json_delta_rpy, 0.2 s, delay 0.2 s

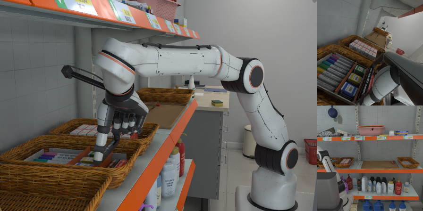R 538 342 84, 22 -5 -97, 4 -100 6, 92, tips 21 -11 176, 22 142 178, 9 63 92, -15 60 82, -31 58 74. Base. Camera 226 1105 357, 22 -96 -19, -97 -23 1

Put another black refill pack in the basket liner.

{"arm": {"position": {"x": -0.4, "y": 0.0, "z": -0.1}, "grip": 0.57}}
